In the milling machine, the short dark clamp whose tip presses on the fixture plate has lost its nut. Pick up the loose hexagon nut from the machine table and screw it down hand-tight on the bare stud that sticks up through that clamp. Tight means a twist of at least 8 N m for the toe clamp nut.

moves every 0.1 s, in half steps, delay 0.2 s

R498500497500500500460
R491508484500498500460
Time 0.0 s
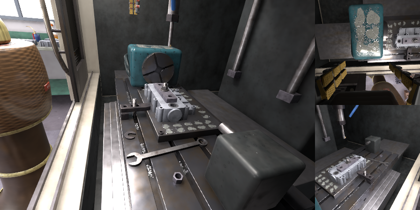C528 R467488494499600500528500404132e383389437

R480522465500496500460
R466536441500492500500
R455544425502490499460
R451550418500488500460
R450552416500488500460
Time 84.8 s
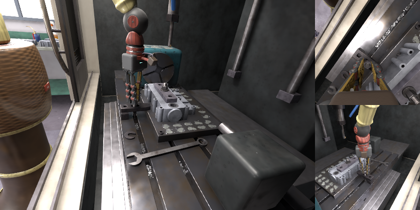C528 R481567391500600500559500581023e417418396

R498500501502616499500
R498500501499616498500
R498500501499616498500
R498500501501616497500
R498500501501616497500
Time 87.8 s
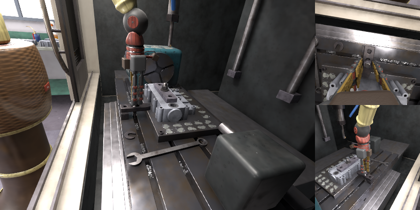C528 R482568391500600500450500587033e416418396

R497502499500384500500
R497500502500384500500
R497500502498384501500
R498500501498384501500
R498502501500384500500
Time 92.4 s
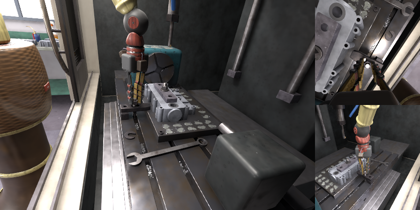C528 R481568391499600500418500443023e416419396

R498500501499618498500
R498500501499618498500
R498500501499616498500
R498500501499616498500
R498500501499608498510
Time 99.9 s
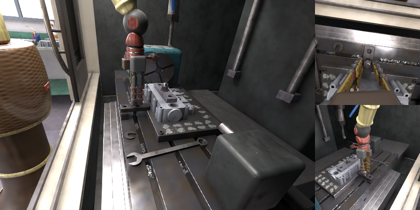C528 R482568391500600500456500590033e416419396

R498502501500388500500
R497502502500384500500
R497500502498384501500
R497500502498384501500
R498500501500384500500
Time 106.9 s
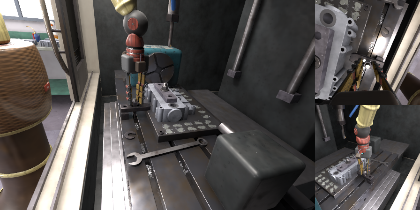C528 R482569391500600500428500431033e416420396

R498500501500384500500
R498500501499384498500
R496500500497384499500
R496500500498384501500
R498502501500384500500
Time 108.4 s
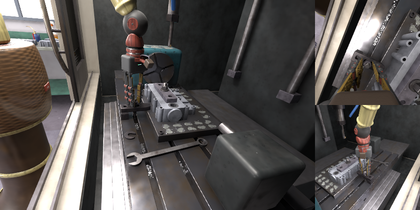C528 R482569391500600500559500581028e416420396

hold
hold
hold
R497500502500548500500
R497500502500596500500
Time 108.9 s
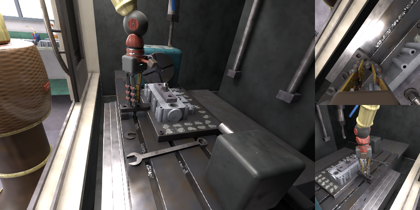C528 R482569391500600500556500583023e416420396

R497500502502616499500
R498500501501618497500
R499500503499618498500
R499500503502618499500
R499500503501616497500
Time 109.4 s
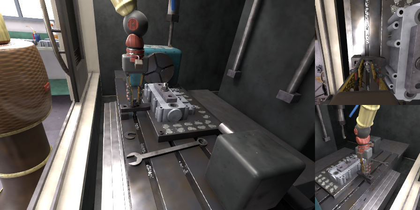C528 R481569390500600500600500509023e416420396

R499500503499616498500
R499500503502616499500
R499500503501616497500
R501500502501618497500
R501500502501618497500
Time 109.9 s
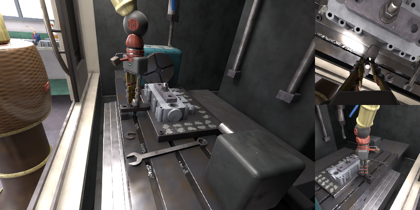C528 R481569391499600500554500416023e416420396

R501500502501616497500
R500500500501616497500
R500500500499618498500
R500500500499618498500
R500498500501616497500
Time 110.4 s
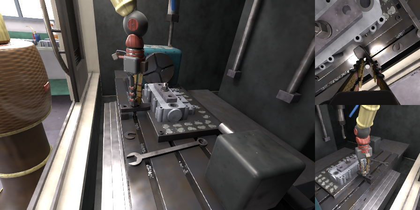C528 R481569391499600500450500413023e416420396

R500498500499616498500
R500498500499616498500
R500498500499616498500
R499498498499618498500
R497498499499618498500
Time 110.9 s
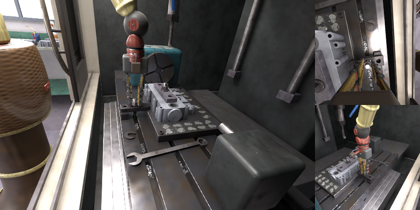C528 R481569391499600500400499493023e416420396

R497498499499616498500
R497498499499608498510
R497498499499568498500
R497498499499524498500
hold
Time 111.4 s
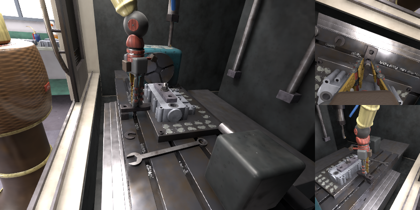C528 R482570391500600501446499584023e416420396

hold
hold
R498504504500492500500
R498504504498452501500
R497502502498408501500
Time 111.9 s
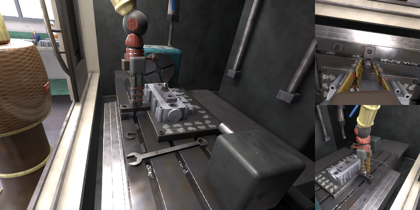C528 R482569390500600500456500590034e416420396

R498500501500388500500
R497500499500384500500
R497500499500384500500
R497500502500384500500
R497500502500384500500
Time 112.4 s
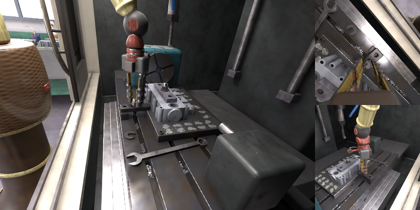C528 R482569391500600500405500532033e416420396

R497502502500384500500
R498502501500384500500
R498502501498384501500
R498500501498384501500
R498500501500384500500
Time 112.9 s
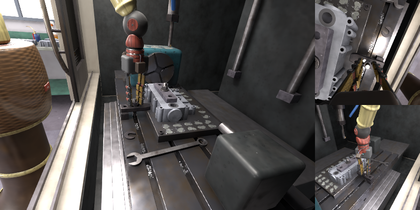C528 R482570391500600500436500423033e416421396

R497500499500384500500
R496500500500384500500
R497500502500384500500
R498500501500384500500
R498502501499384498500
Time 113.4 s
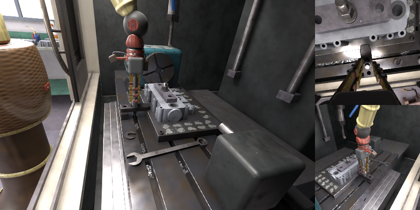C528 R482569391500600500528500404033e416420396

R498502501499384498500
R497500502498384501500
R498500501498384501500
R498500501500384500500
R498500501500384500484
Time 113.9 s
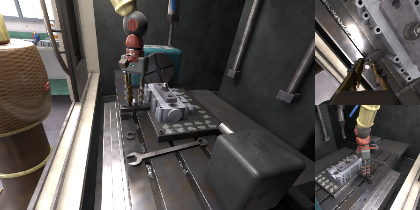C528 R482569391500600500600500491033e416420396

R498500501500384500500
R497502502500392500500
R497500502500432500500
hold
R498500501500496500500
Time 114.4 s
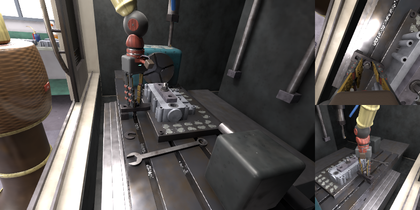C528 R482570391500600500559500581033e416420396

hold
hold
hold
R498502501499548498500
R498502501499598498500
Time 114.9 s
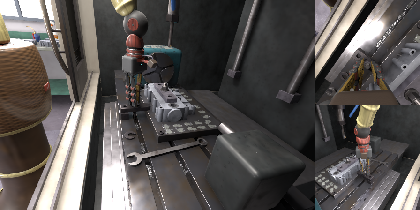C528 R482569391500600500555500583023e416420396

R498502501500616500500
R498502501502616499500
R498502501501616497500
R498502501500616500500
R498502501500616500500
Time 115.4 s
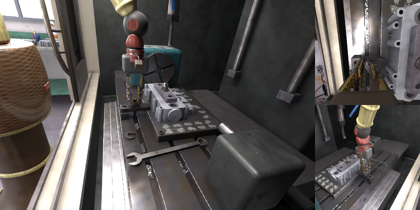C528 R481569391500600500600500509023e416420396

R498502501501618497500
R498502501501618497500
R498502501499616498500
R498502501500616500500
R498502501501616497500
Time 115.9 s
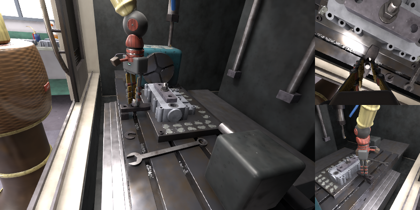C528 R481569391500600500562500422023e416421396

R498502501499616498500
R500502500500616500500
R500502500502618499500
R500502500499618498500
R500502500499616498500
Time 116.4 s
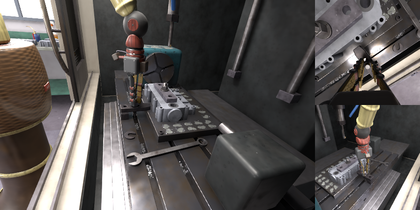C528 R481570391500600500460500408023e416421396

R498500501501616497500
R498500501501616497500
R498500501501616497500
R498500501501618497500
R498500501499618498500
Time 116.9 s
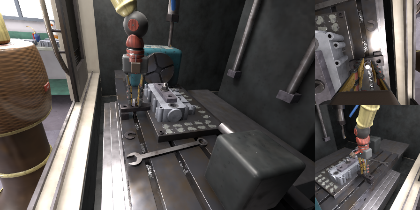C528 R481570391499600500400499493023e416421396

R498500501499616498500
R498500501499608498510
R498500501499568498500
R498500501499524498500
R498500501499504498500
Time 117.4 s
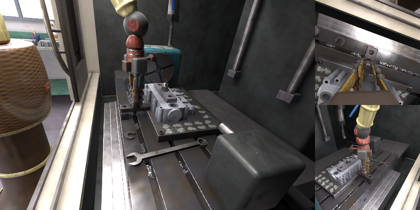C528 R482570391499600500452499588023e416421396

hold
hold
R496502500500492500500
R496502500500452500500
R497502502500408500500
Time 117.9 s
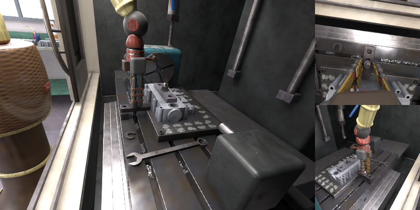C528 R482570391500600500455500589033e416421396

R498502501500388500500
R498500501498384501500
R498500501498384501500
R498500501500384500500
R496502500500384500500
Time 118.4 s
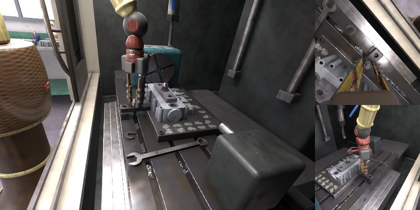C528 R482570391500600500402500521033e416421396

R496500500500384500500
R498500501500384500500
R498500501500384500500
R498502501498384501500
R498502501498384501500
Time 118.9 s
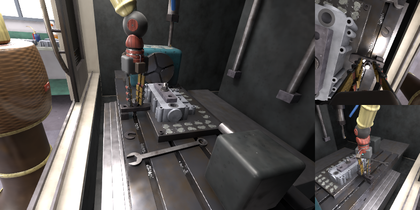C528 R482570391500600500428500431033e416421396

R497500502500384500500
R497500502500384500500
R498500501500384500500
R498502501500384500500
R498500501500384500500
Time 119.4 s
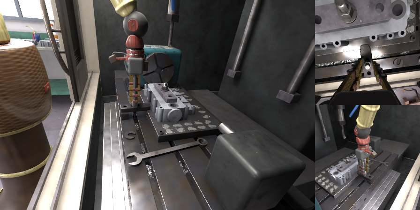C528 R482570391500600500528500404033e416421396

R498500501500384500500
R498500501499384498500
R497502502499384498500
R497500502498384501500
R498500501498384501484
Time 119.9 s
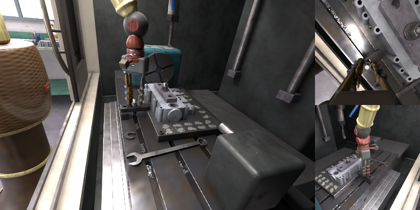C528 R482570391500600500600500491033e416421396

R498500501500384500500
R496502500500392500500
R497500499500432500500
R498500501500474500500
hold
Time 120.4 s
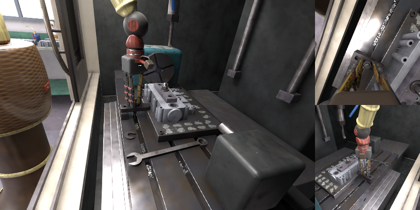C528 R482570391500600500559500580033e416421396

hold
hold
hold
R497502502500550500500
R497502502500598500500
